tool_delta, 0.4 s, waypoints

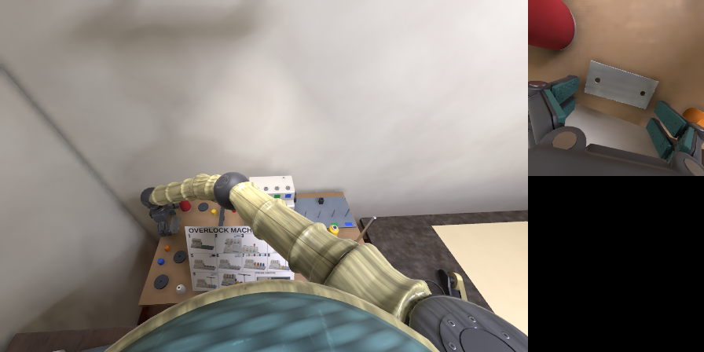R -495 913 531, -1 100 -1, 17 0 -99, 112. Base. Head -13 46. Camera 927, 0 72 70, 100 0 0

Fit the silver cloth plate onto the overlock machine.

R500500512501500500501
